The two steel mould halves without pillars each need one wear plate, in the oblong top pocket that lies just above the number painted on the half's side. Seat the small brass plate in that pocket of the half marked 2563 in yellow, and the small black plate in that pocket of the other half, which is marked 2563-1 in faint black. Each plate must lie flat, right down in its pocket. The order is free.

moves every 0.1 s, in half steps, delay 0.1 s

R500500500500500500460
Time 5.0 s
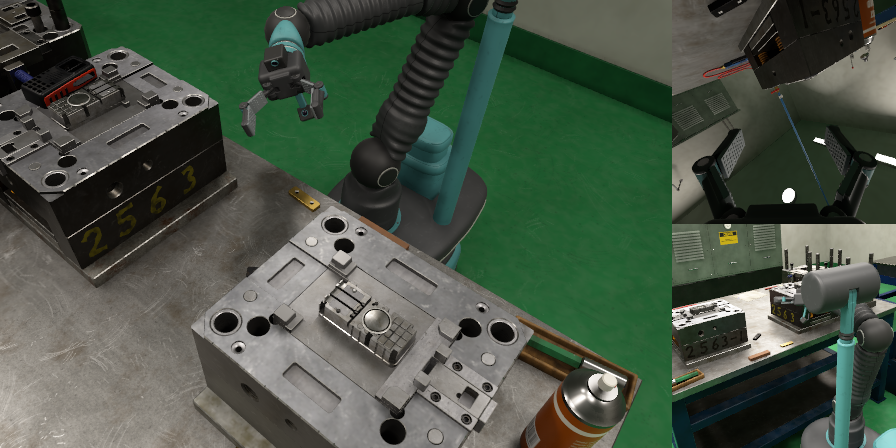C548 R484622413502507400593465500096e567619518

R500500500501496508460
R502500500503488518460
R502498500503482526500
R502498500503480528500
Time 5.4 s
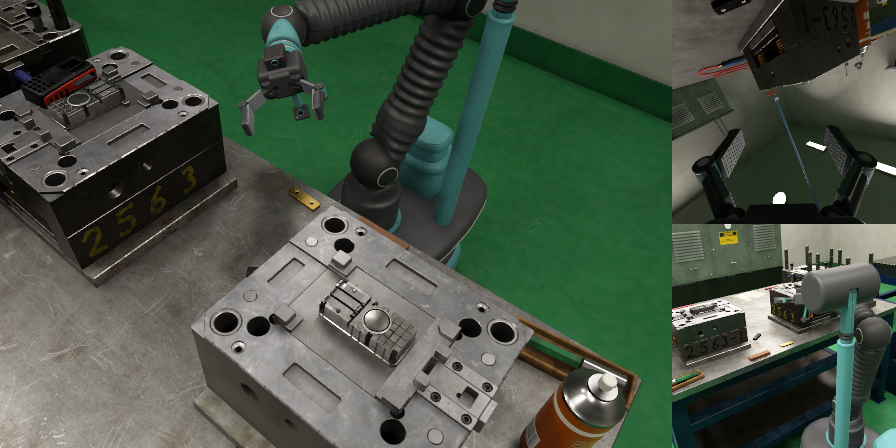C548 R484622413508509401597475506089e564618516

R502500498501480530460
R504500497501478530467
R502500498499478531500
R502500498499478531500
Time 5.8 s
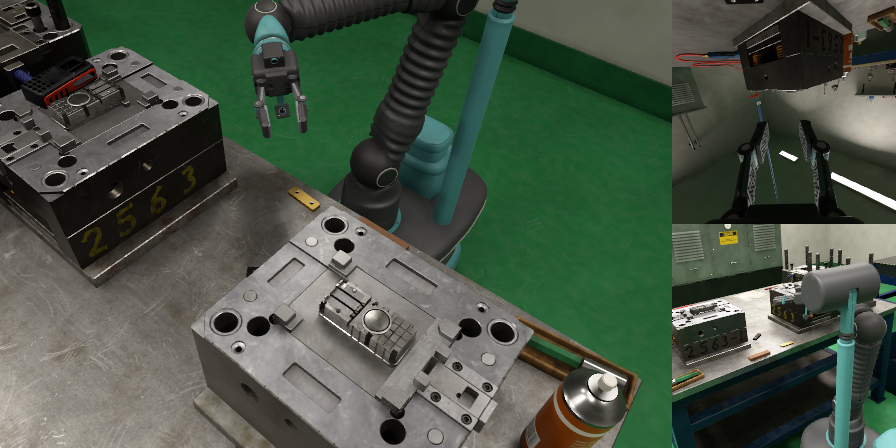C548 R484622412521513403598497521040e559616512

R502502498499478531500
R502500498497478531500
R502500498495478529500
R501502496495478529500
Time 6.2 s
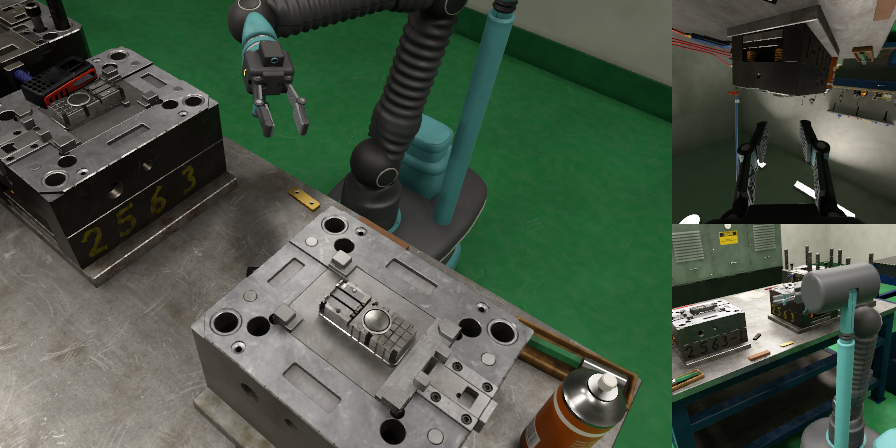C548 R485622412531517407593516534040e554614509

R501502496495478529500
R501502496495478527500
R501502496495478527500
R501504496493478528500
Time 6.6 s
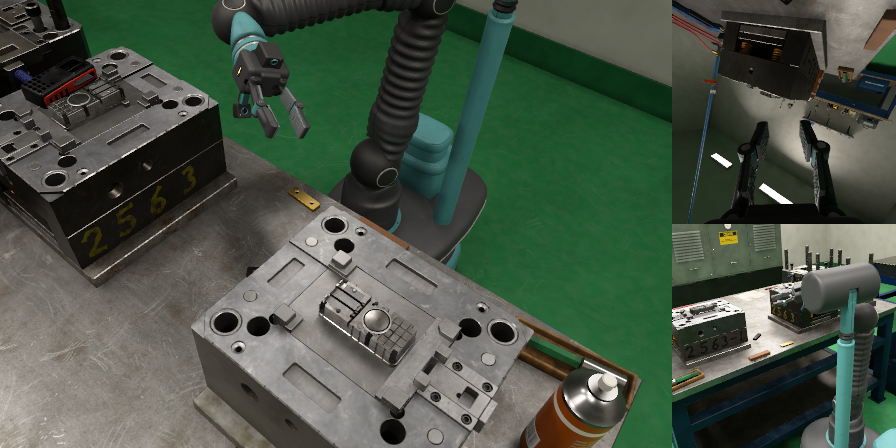C548 R485622411542522412581536547040e548613506

R501504496493478528500
R501504496491478528500
R501504494491476528500
R501504494490476526500
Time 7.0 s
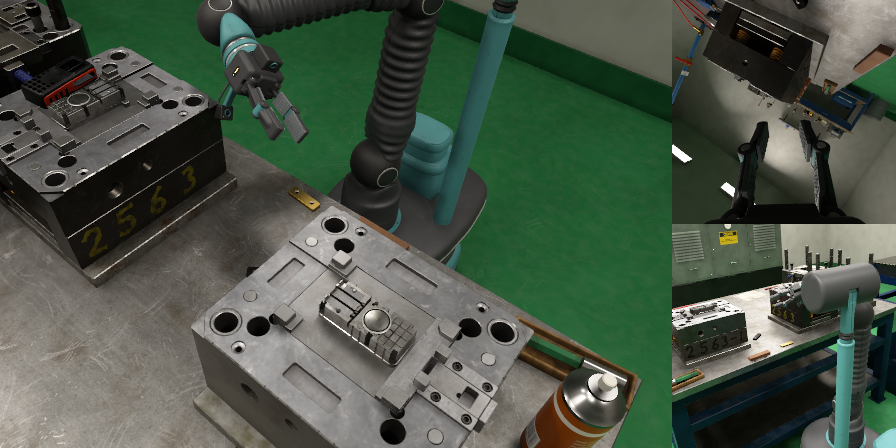C548 R485623410550526418563554556040e542612504

R501504494488476526500
R501506494488476526500
R501506494488476526500
R501506492488478524500
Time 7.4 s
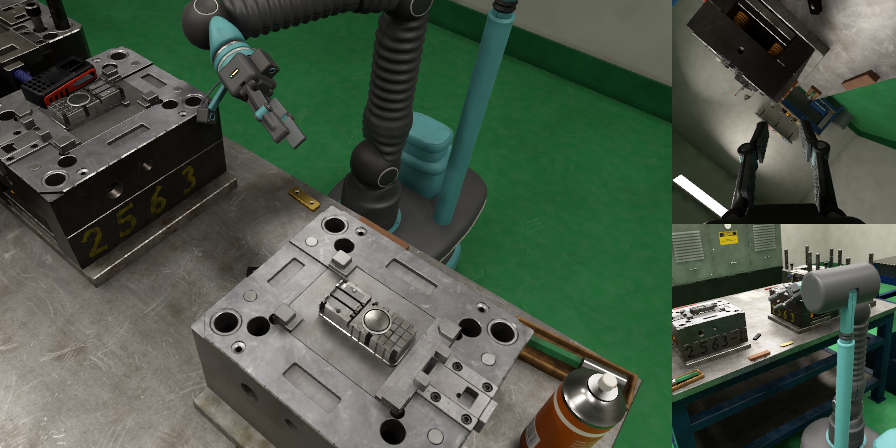C548 R485624409559531425540569560040e536611501

R501506494488478524500
R499506492486476523500
R499506492486476523500
R499508492486476525500
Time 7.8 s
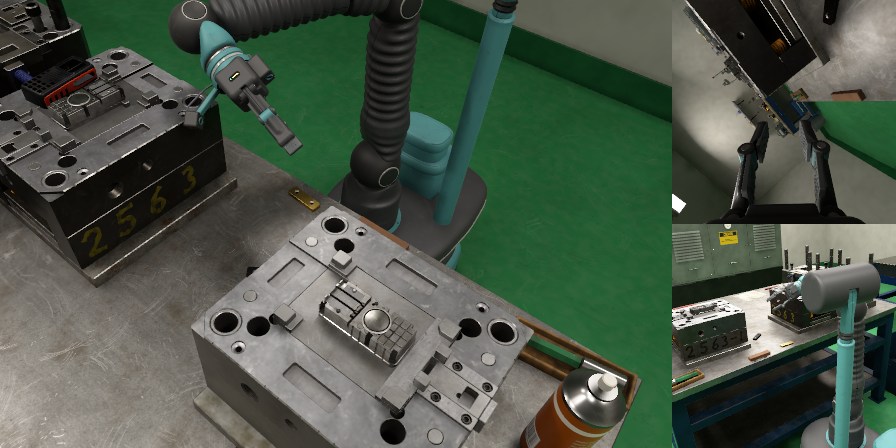C548 R485626407566536433514581557040e529611497

R501508492486476525500
R500510490484476523500
R500510490484474523500
R498510490486474523500
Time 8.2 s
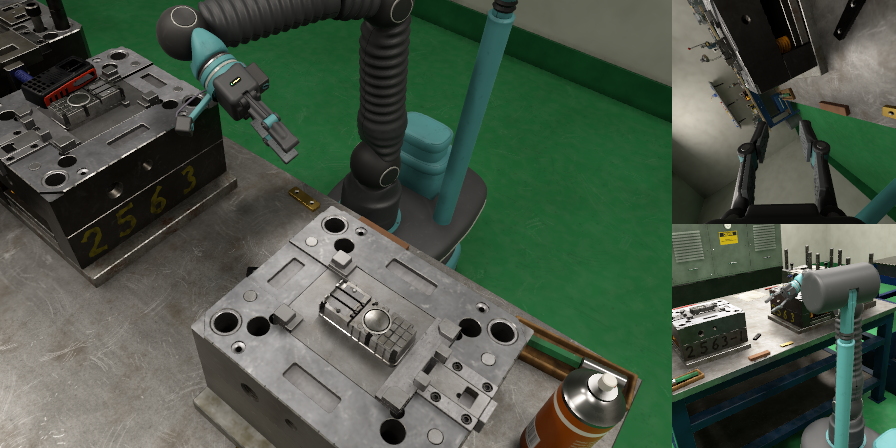C548 R486627405569540440492587549040e526612494

R498508490485476521500
R498510490483476521500
R498510490483476521500
R498512490483476521500
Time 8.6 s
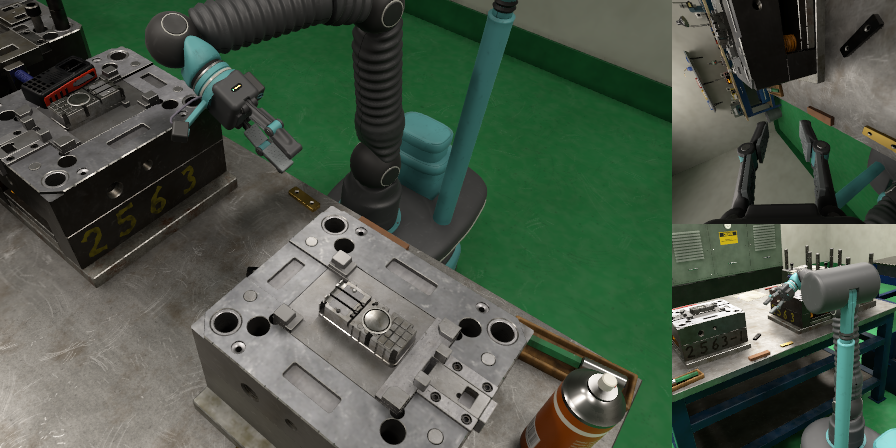C548 R485630403573546448470588536040e521612490

R500510488483474519500
R498512488483474519500
R498512488483476519500
R500512488483476519500
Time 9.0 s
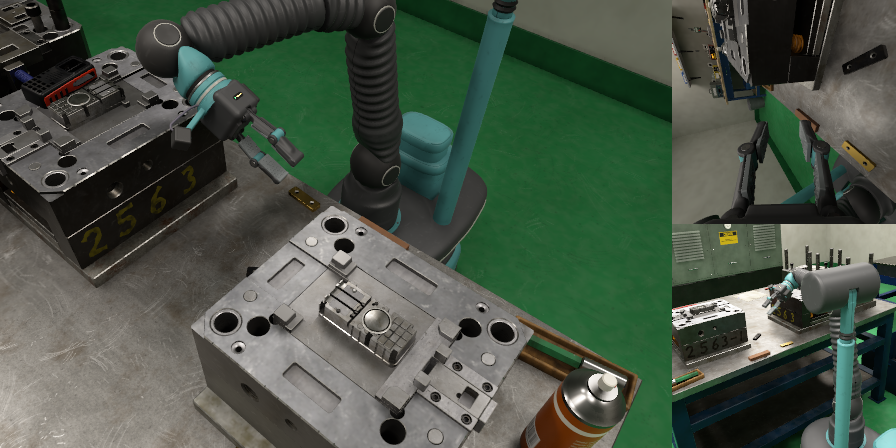C548 R485632401574551456452586518040e517613486

R498514486483474519500
R496516487483474519500
R498514488481474520500
R498514486481474518500
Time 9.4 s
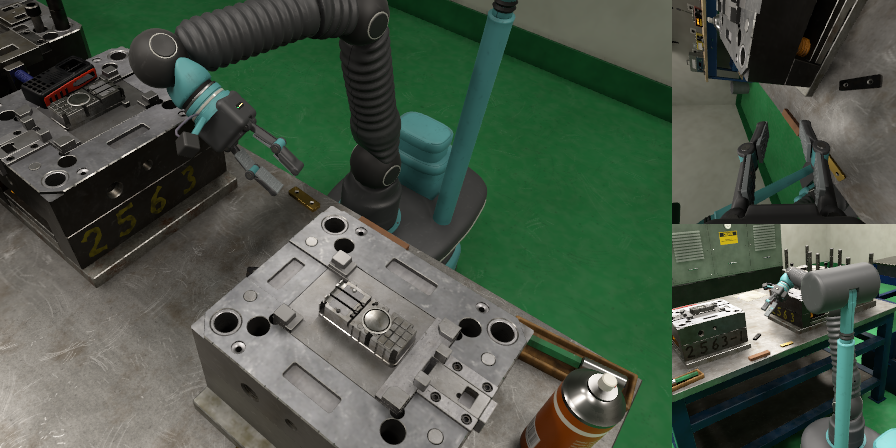C548 R484635398574556464439579497040e514614482

R498514486483474517500
R498516486483474517500
R498516486483474519500
R497518484483474517500
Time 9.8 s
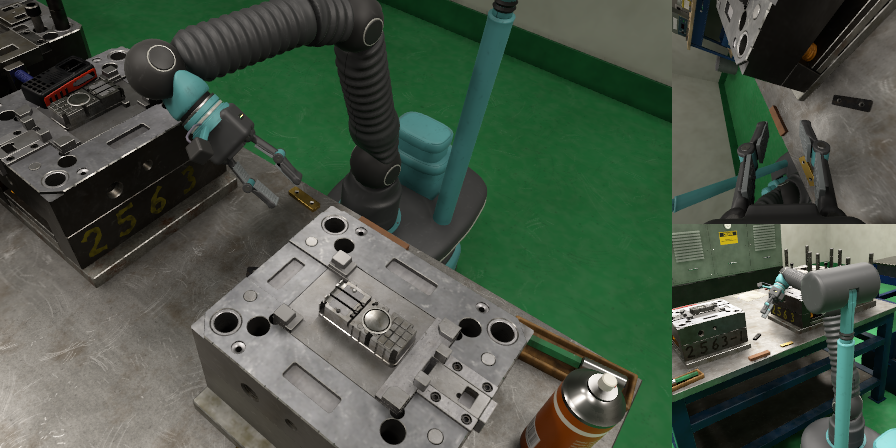C548 R484638395573561470432568474040e511616479

R497518484483474517500
R497518484483474517500
R497518484481472520500
R497520484483472517500
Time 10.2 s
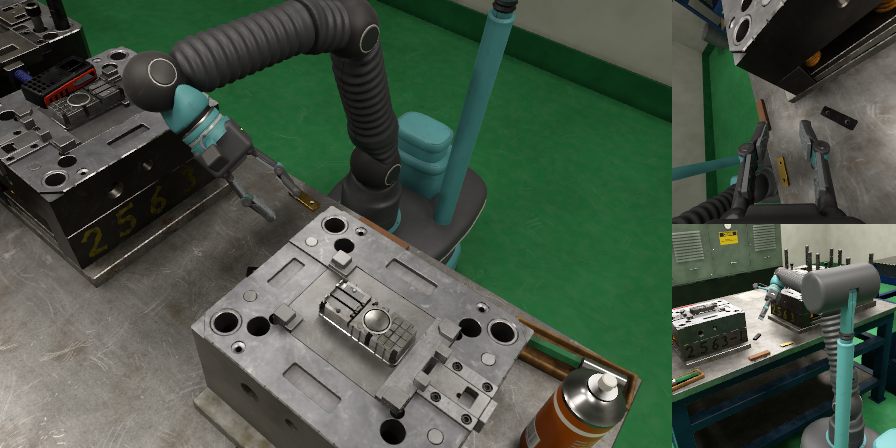C548 R483642392570567476431555453040e509617475

R495520485483472517500
R495520485483472517500
R497520484485472517500
R497522484485472517500
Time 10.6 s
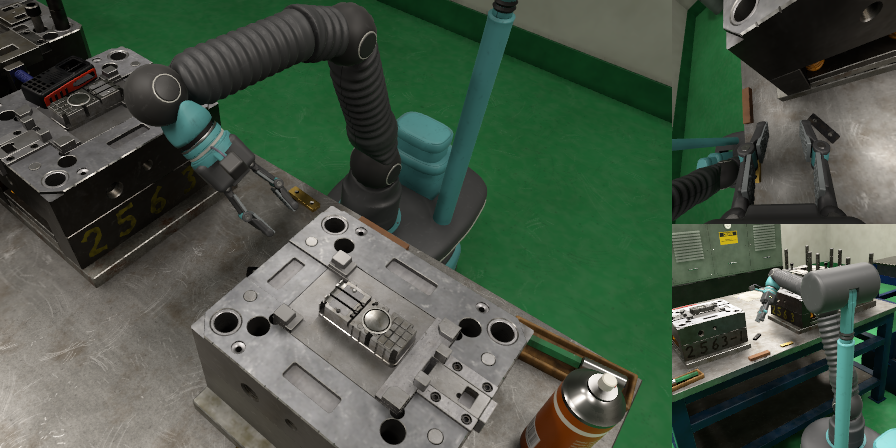C548 R482647388565574482438537431040e507619470

R497520484485472517500
R495520485485472519500
R496522487485472519500
R496524487487470519500
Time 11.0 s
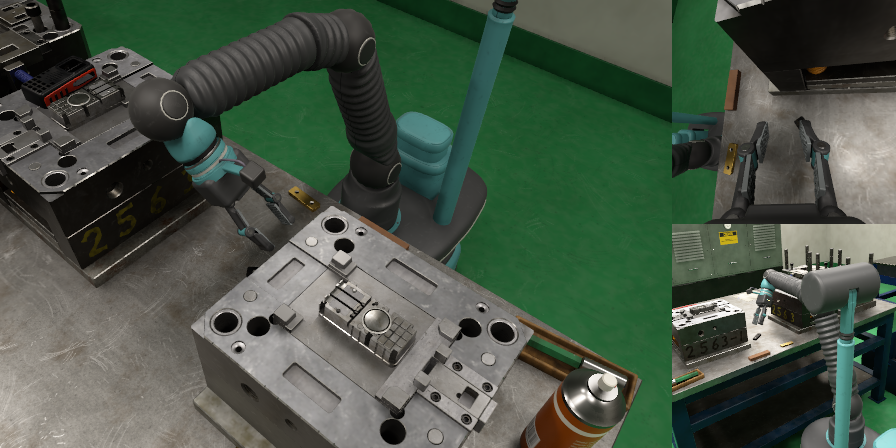C548 R481651385558581486450521416040e507619467

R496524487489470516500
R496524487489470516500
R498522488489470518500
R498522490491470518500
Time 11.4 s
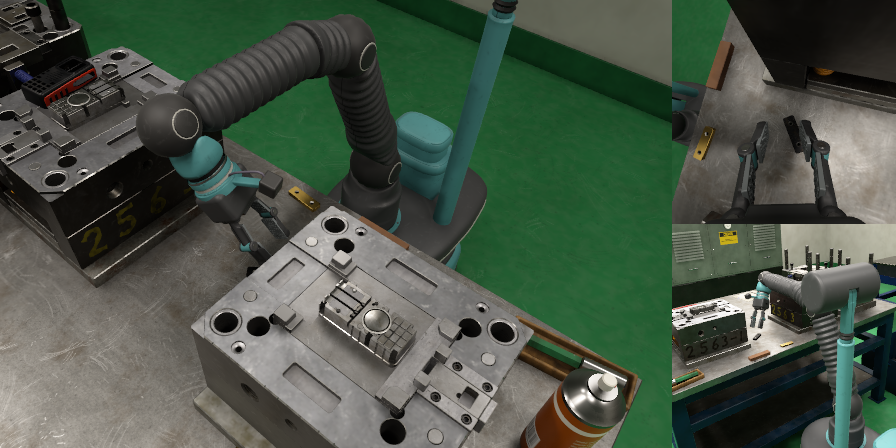C548 R481656382550586492469509405040e508620464

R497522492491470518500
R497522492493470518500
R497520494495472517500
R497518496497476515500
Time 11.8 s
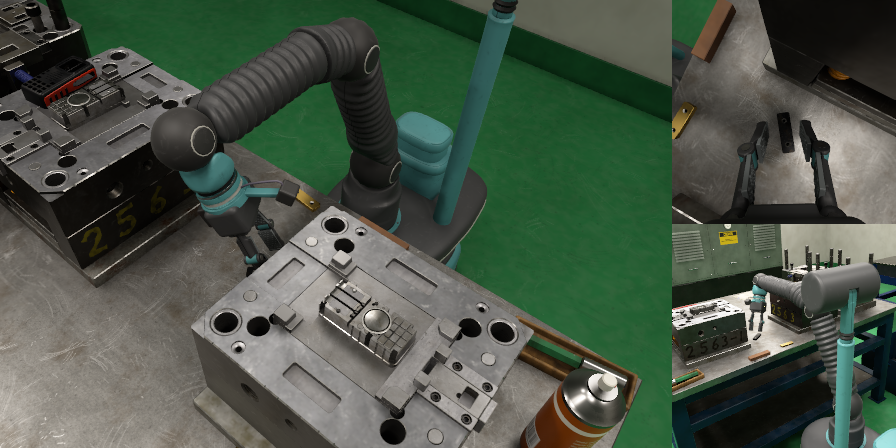C548 R480661380540592497490501401040e509621462

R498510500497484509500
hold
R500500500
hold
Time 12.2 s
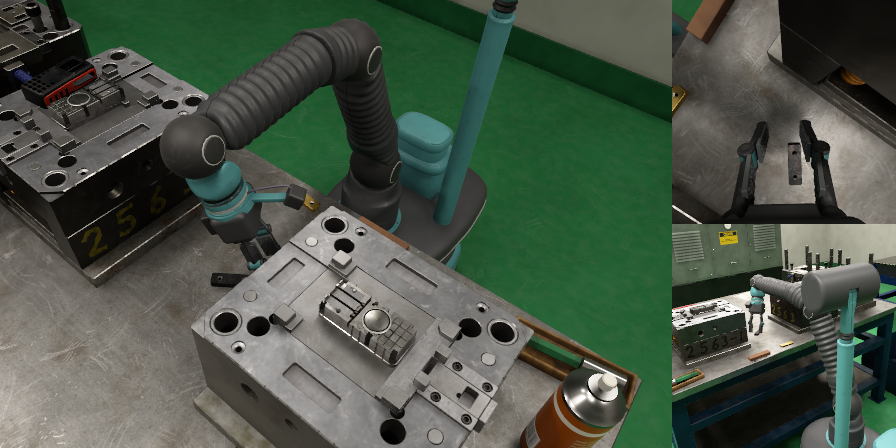C548 R480662380536593499497500400040e510621462

hold
R487500496
R470500493
R455502490
R447500489
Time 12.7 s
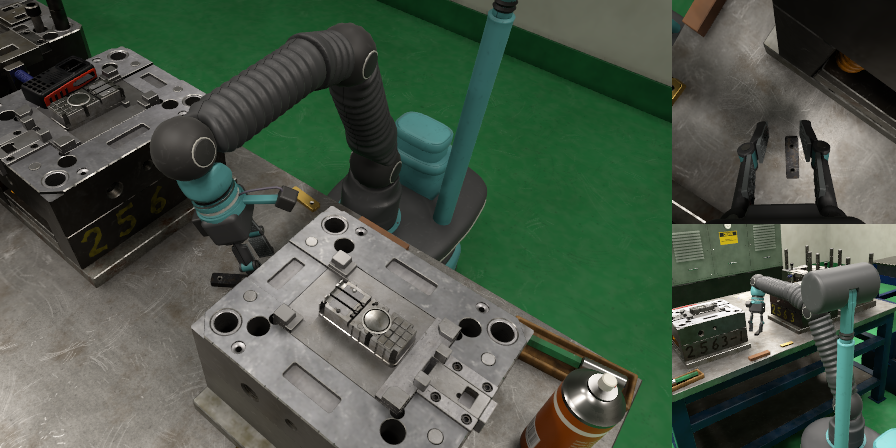C548 R476663379536593499497500400040e508622461

R451502488
R464500492
R481500495
hold
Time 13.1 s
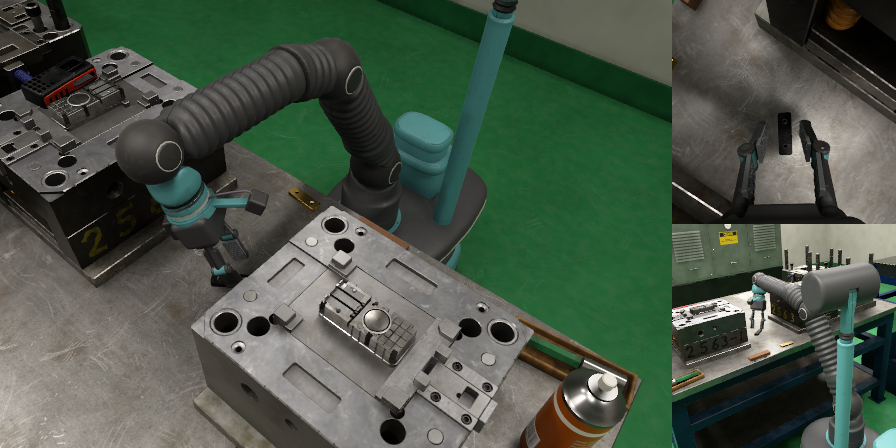C548 R467663377536593499497500400040e501626455

hold
hold
R500512500
R498524500
R498524500
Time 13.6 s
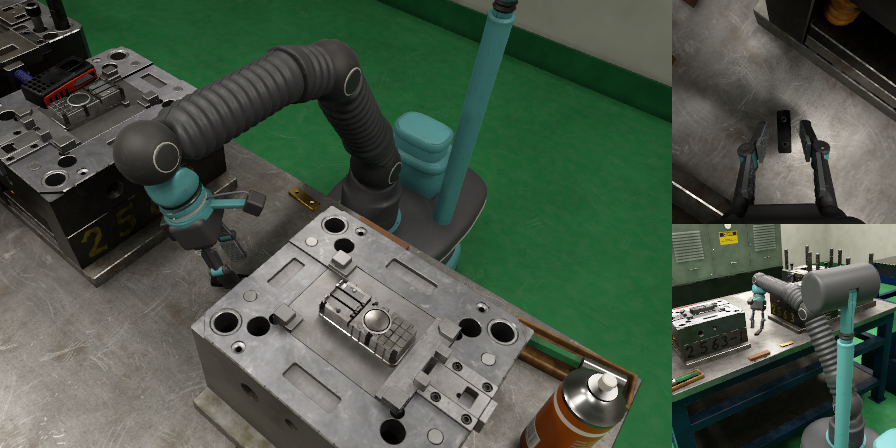C548 R467664377536593498497500400040e501626455

R500516502500500502500
R500508502
hold
hold
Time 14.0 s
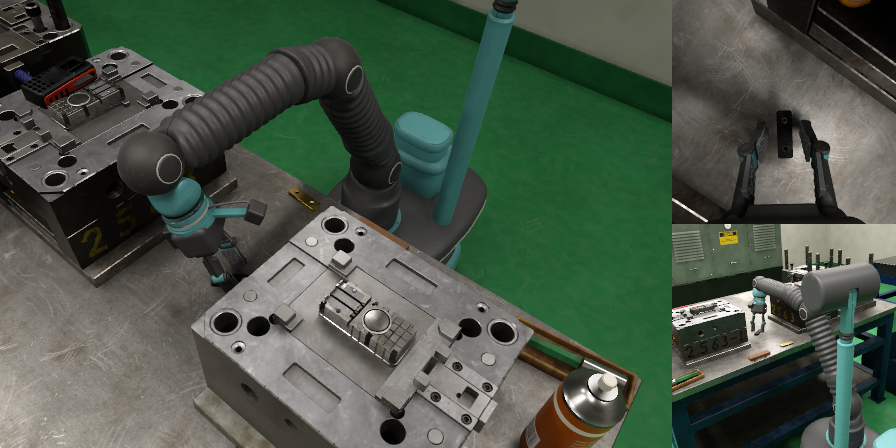C548 R466667377536593499497500400040e502626456

hold
R500500500500500500460
hold
hold
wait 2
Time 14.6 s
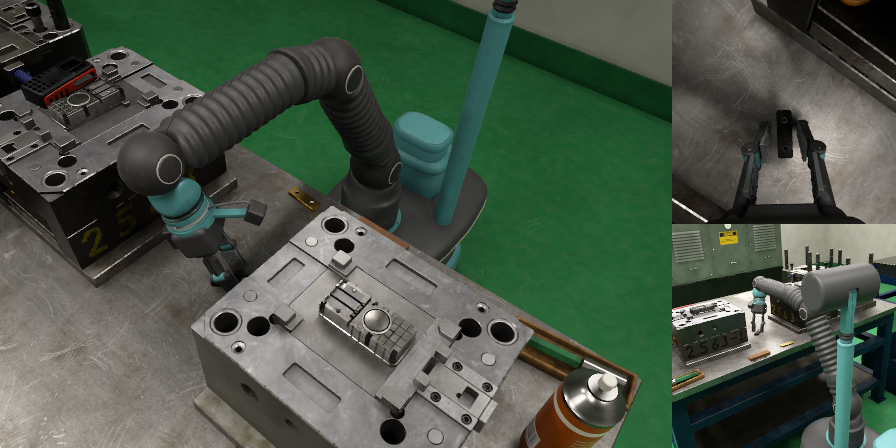C548 R466668377536593499497500400026e502626456

hold
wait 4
R500496500
R500482500e500482500
R500464500e500464500
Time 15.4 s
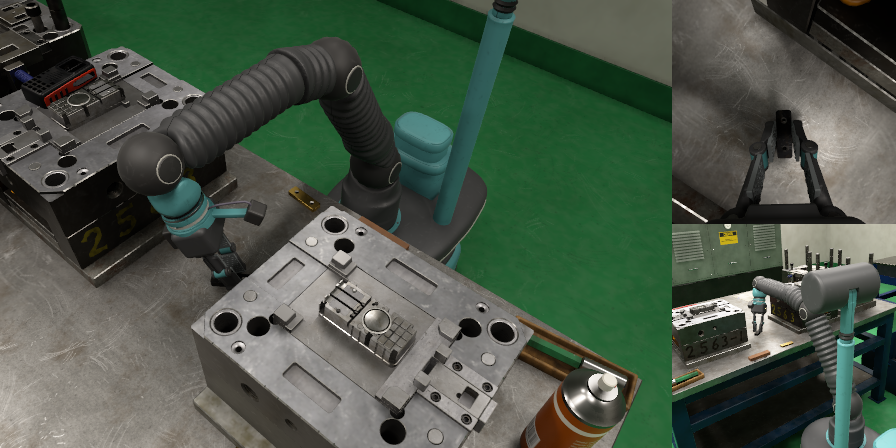C548 R466667377536593499497500400019e501626456

R500452500e500454500
R500452500e500456498
R500458500e500458500
R500472500e500466500
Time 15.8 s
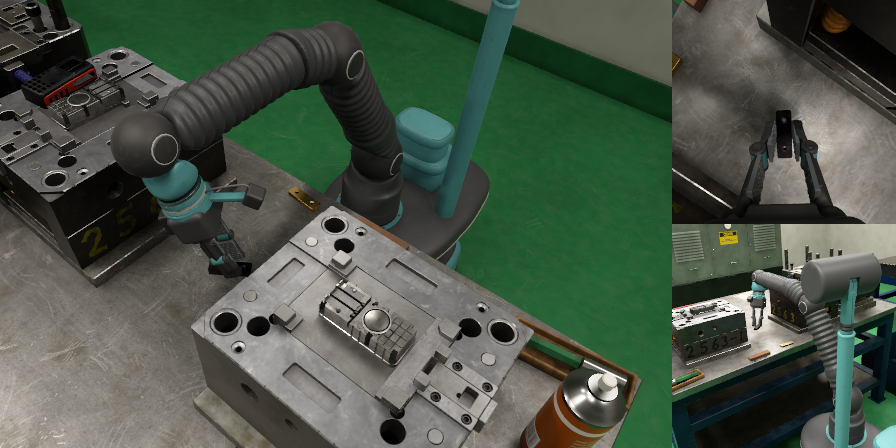C548 R466657377536593499497500400019e501615456

hold
hold
hold
hold
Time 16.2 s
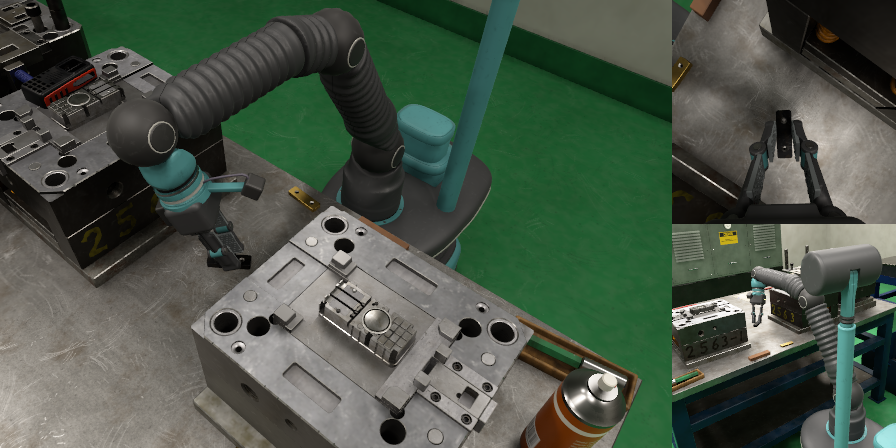C548 R466655377536593499497500400019e502613456

hold
R504474501500506498500
R509448503498510498500
R517424505496514499500
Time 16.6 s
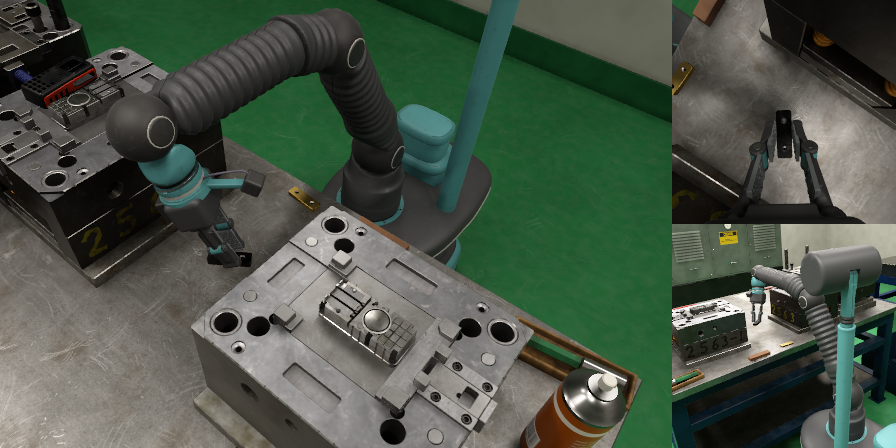C548 R467650377536593497493499400019e502613456

R528412507496516499500
R538406507493518497500
R548408508493520497500
R560416505495520497500
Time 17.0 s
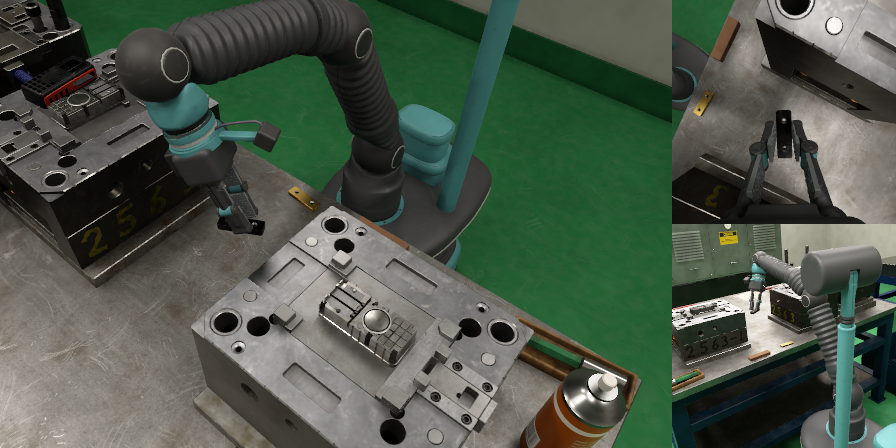C548 R475631379536592488480495402019e506610460

R571424501495520497500
R582438495495522497500
R590448490496522499500
R594462481498520498500
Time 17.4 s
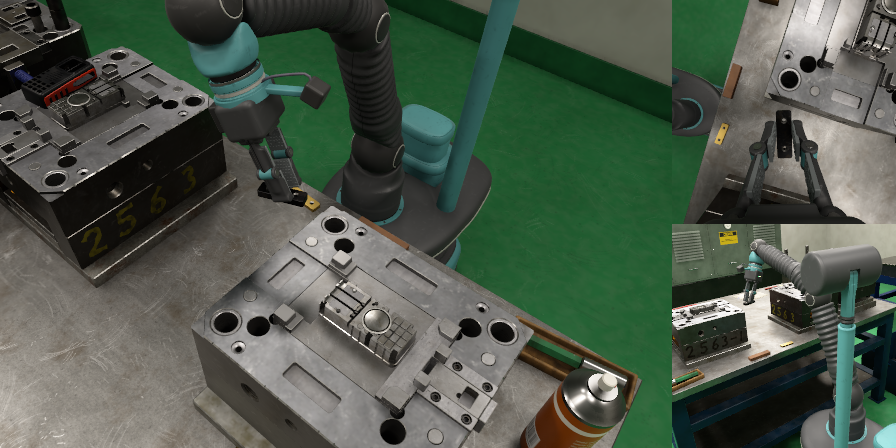C548 R492618378535592480465493407019e514606466

R595472475498520498500
R596484467498520498500
R595490463498520498500
R592498455498520498500
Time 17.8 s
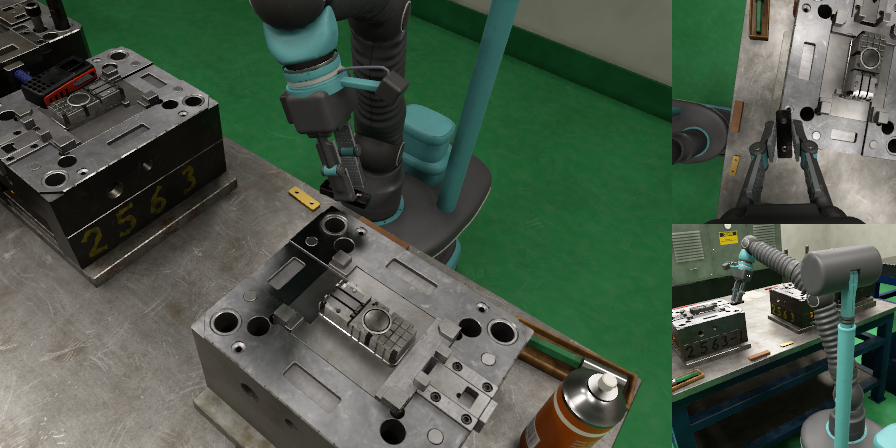C548 R509614373532591475453492412019e520604468

R590500449498520498500
R586504446498518498500
R578508447498516498500
R559508457498514498500
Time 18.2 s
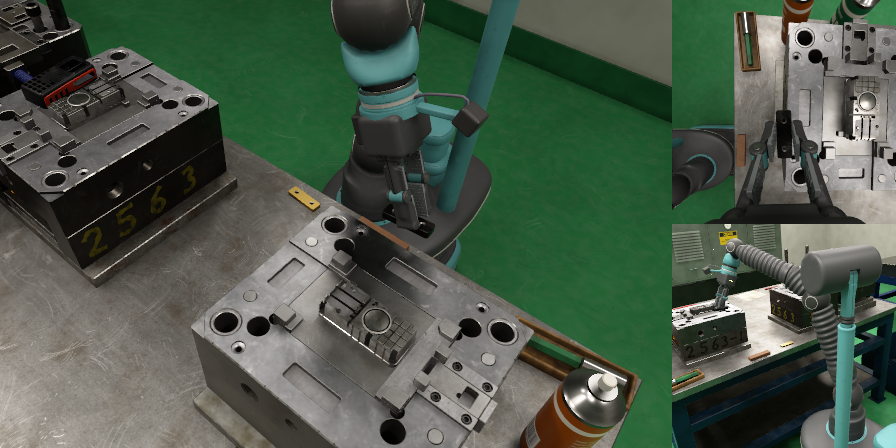C548 R530615361529591469440492420019e527605464

R541504468498510500500
R519502482
hold
hold
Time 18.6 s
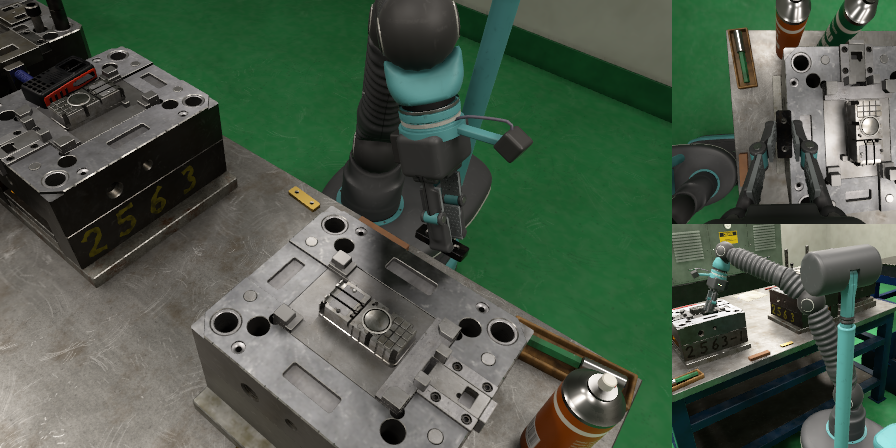C548 R536615356527591467437491423019e529606461

hold
hold
R484506489500500498500
R467514475500498498500
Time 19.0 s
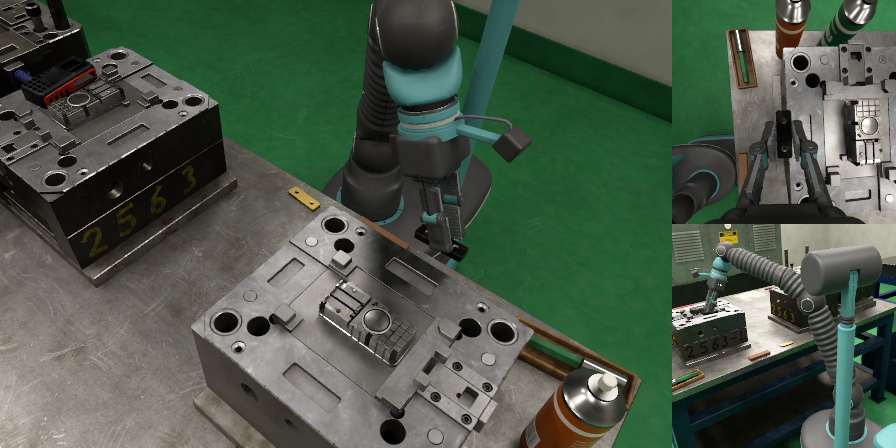C548 R535615356527590467437491423019e529606461

R462520468
R468520471
R480518481
R490518492
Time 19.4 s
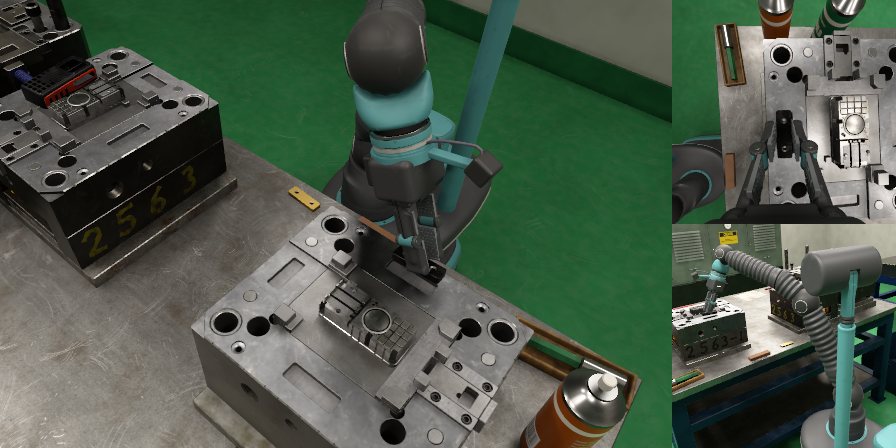C548 R528620349528590468437492422019e525609455

R498514498
R498512500
R501508504502500500500
R501506506504500497500
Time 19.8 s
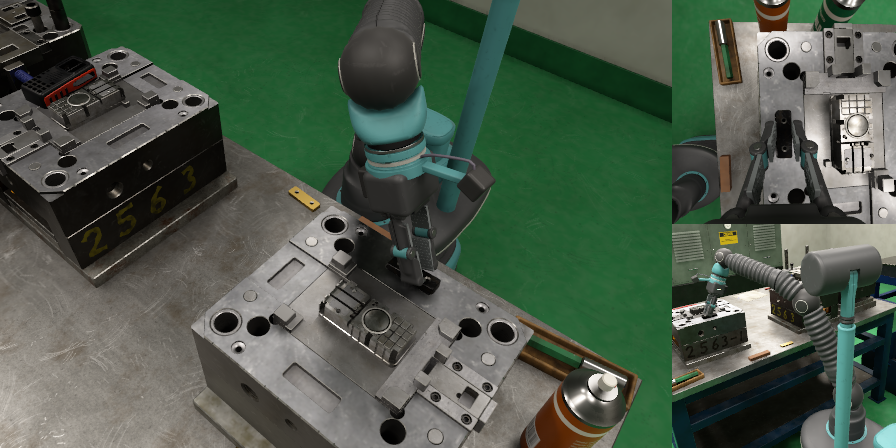C548 R528623349528590467437492423019e525609456

R499506506508500497500
R495504505511500496500
R496504503514500498500
R498506500513500502500
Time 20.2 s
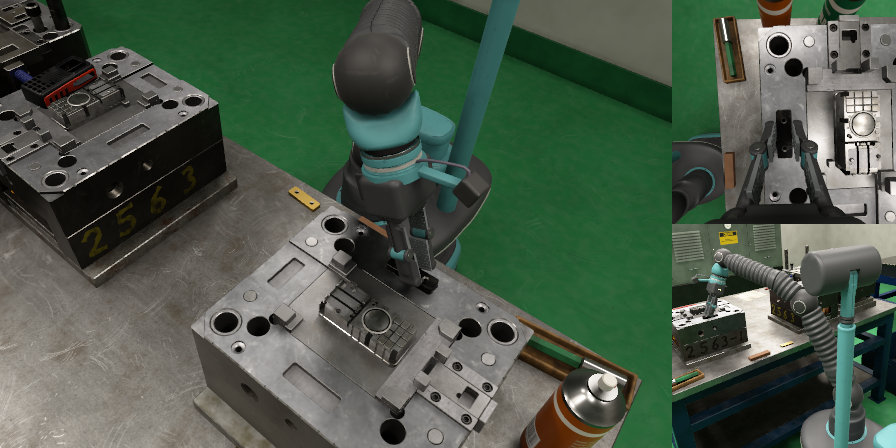C548 R527623350530591473437497422019e525610454

R500506500509500504500
R502506500507500503500
hold
R500502500
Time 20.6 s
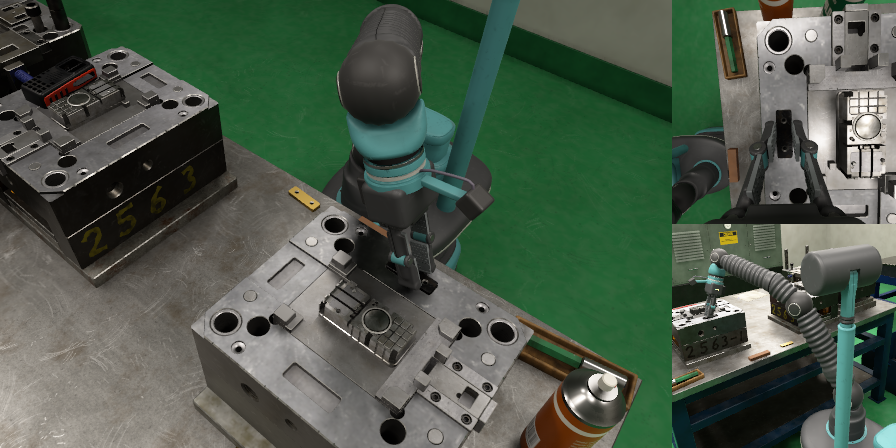C548 R527624349528593478437500422019e525612448

hold
hold
R500502500500500500510
R500502500500500500508
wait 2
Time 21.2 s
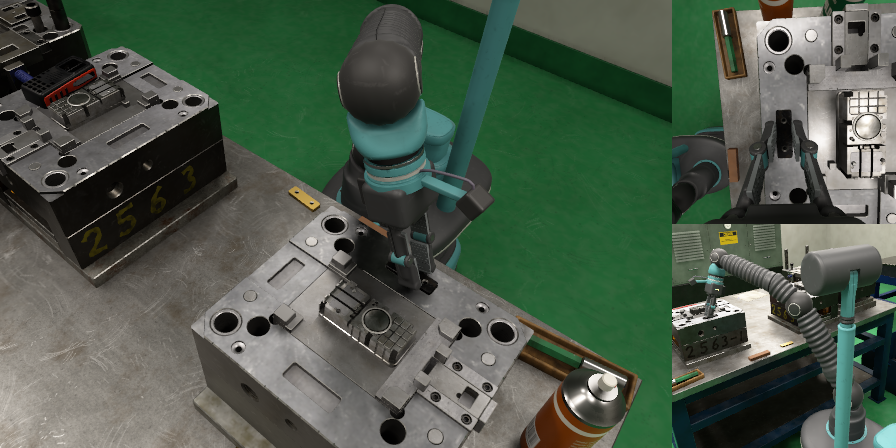C548 R527624349528593478437500422019e525612448

hold
hold
R500498498
R502490498
